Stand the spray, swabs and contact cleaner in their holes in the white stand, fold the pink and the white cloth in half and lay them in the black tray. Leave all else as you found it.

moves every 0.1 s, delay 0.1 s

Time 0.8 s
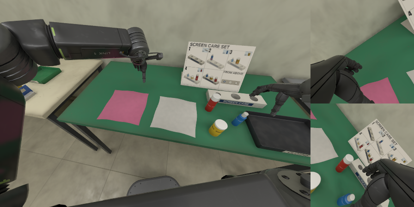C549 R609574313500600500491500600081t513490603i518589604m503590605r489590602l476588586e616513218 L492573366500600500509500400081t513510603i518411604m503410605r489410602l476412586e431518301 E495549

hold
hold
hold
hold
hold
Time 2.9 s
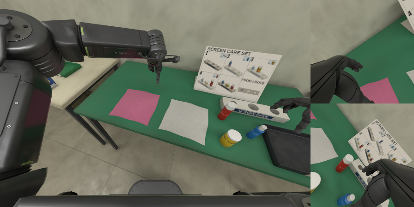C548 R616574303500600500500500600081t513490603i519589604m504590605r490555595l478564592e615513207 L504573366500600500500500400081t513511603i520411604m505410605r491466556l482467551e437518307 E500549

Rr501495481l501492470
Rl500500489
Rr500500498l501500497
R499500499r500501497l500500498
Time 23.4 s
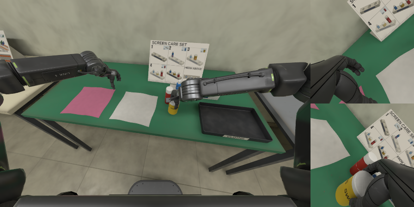C548 R529601345500600500488500599050t513511604i520575607m506572605r492535547l482535542e599531297 L444592375500600501486501401063t513498605i520423605m505423605r491466556l482467550e397534291 E500549

R545490551501504500500e509501493
R545490551501504500500e505503497
R545490551501504500500e501503500
R545490551501504500500e497504504
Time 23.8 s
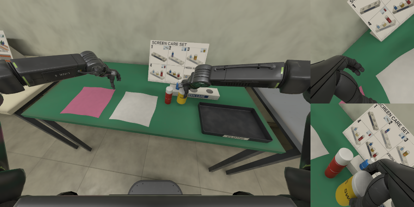C548 R543598362500600500493500600050t513511604i520575607m506572605r492535547l482535542e602531294 L444592375500600501486501401063t513498605i520423605m505423605r491466556l482467550e397534291 E500549

R545490550501504500500e493506508
R543490549e490508510
R541492546501503500500e487510513
R535500540501503500500
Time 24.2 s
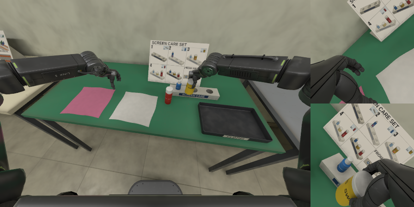C548 R558595380499600500497500600050t513511604i520575607m506572605r492535547l482535542e601532295 L444592375500600501486501401063t513498605i520423605m505423605r491466556l482467550e397534291 E500549

R529509533
R518517521501502499500
R509520511
R503515503
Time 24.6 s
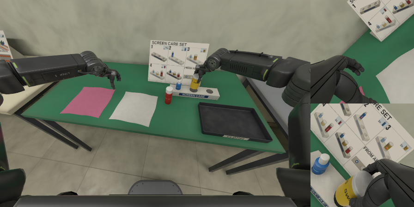C548 R569597392499600500500500600050t513511604i520575607m506572605r492535547l482535542e597537299 L444592375500600501486501401063t513498605i520423605m505423605r491466556l482467550e397534291 E500549

hold
hold
R499500498
hold
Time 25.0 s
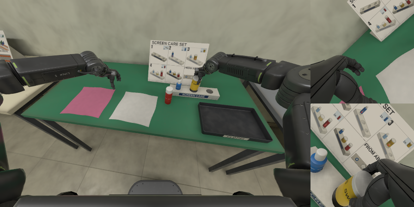C548 R570601393500600501500499600050t513511604i520575607m506572605r492535547l482535542e596539300 L444592375500600501486501401063t513498605i520423605m505423605r491466556l482467550e397534291 E500549

hold
R500500498
R500500496
R500502495499500500500
R500504496
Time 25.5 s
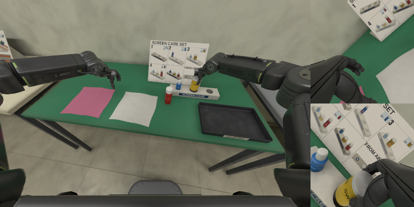C548 R570601392500600501500499600050t513511604i520575607m506572605r492535547l482535542e597539300 L444592375500600501486501401063t513498605i520423605m505423605r491466556l482467550e397534291 E500549

R500506497
R500506498
R500506499
R500507499
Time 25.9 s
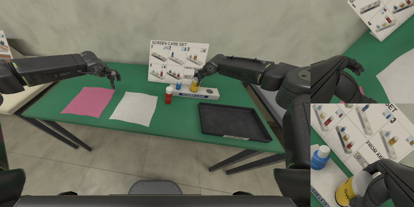C548 R570603392500600500500500600050t513511604i520575607m506572605r492535547l482535542e597540300 L444592375500600501486501401063t513498605i520423605m505423605r491466556l482467550e397534291 E500549

R500507499
R500507499
R500506499
R500506498
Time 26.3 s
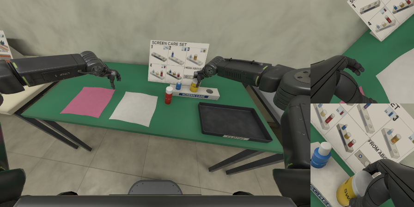C548 R570606392500600500500500600050t513511604i520575607m506572605r492535547l482535542e596541301 L444592375500600501486501401063t513498605i520423605m505423605r491466556l482467550e397534291 E500549

R500506498
R500507498
R500507499
R499507499
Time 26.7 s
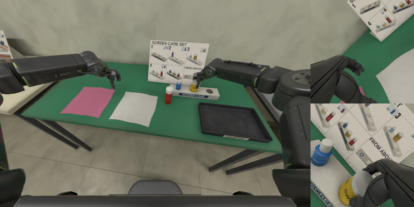C548 R570608392500600499500501600050t513511604i520575607m506572605r492535547l482535542e596543301 L444592375500600501486501401063t513498605i520423605m505423605r491466556l482467550e397534291 E500549

R499506499
R499506498t498515498r499501499
R500506498
R500507498
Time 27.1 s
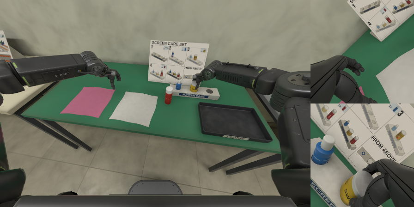C548 R570610392500600500500500600050t513511604i520575607m506572605r492536547l482535542e596544301 L444592375500600501486501401063t513498605i520423605m505423605r491466556l482467550e397534291 E500549

R500506499
R500506499e495501503
R500504499
R500499499e498503502
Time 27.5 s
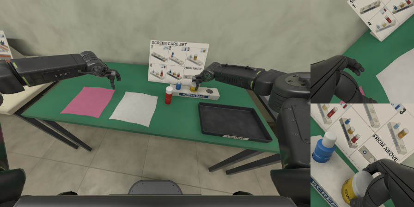C548 R570612392500600500500500600050t512511604i520575607m506572605r491536547l482535542e596545302 L444592375500600501486501401063t513498605i520423605m505423605r491466556l482467550e397534291 E500549

hold
Rt501515498
hold
hold
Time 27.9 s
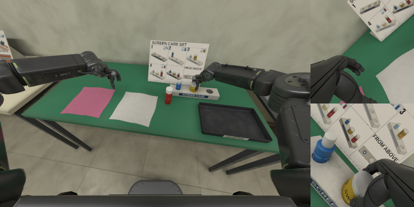C548 R570612392500600500500500600050t512511604i520575607m506572605r491536547l482535542e596545302 L444593375500600501486501401063t513498605i520423605m505423605r491466556l482467550e397534291 E500549

hold
R500498498t500512498m500489498
R500496498t500505500m500496500
R500491498t500499500m500501500
R500483498t500499500i500502500m500501500
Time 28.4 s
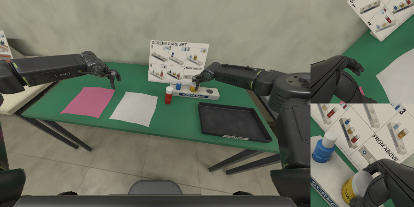C548 R570612392500600500500500600050t512511604i520575607m506572605r491536547l482535542e596545301 L444593375500600501486501401063t513498605i520423605m505423605r491466556l482467550e397534291 E500549

R499471498t500498500i500503500m500501500
R497461497t500498500i500503500m500502500
R489457494t500494500i500504500m500506500r500500501l500500501
R479460490t500487500i500507499m500509500r500499503l500499503e498477497
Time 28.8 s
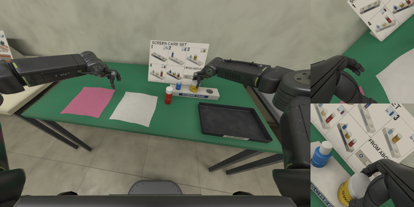C548 R569604392500600500500500600056t512508605i520578607m506574606r491536547l482535542e597542300 L444593375500600501486501401063t513498605i520423605m505423605r491466556l482467550e397534291 E500549

R466469485t500489500i500507498m500507500l501497503
R456477480i500506498r500498505l500499503
R448483477m499501500r500500503l501498503
R445486475i500501500r500500503
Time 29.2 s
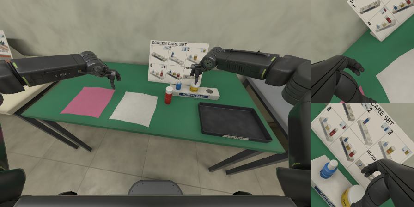C548 R560593388500600500500500600075t512496605i520586605m506583606r491535550l482533546e596534299 L444592375500600501486501401063t513498605i520423605m505423605r491466556l482467550e397534291 E500549

R443487474i500499501r500500503l501499502e481484507
R443487474i500497501r500500502e479483507
R445487475i500496501r500500502l500500501
R449490477500500500500i500496500l500500501
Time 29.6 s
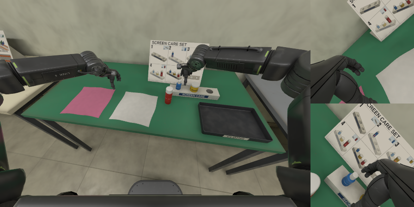C548 R541588380500600500500500600076t512496605i520586605m505583606r491534554l482532548e592529301 L444592375500600501486501401063t513498605i520423605m505423605r491466556l482467550e397534291 E500549

R456498480
R465508484r500499501
R477516489l500501501
R488518494
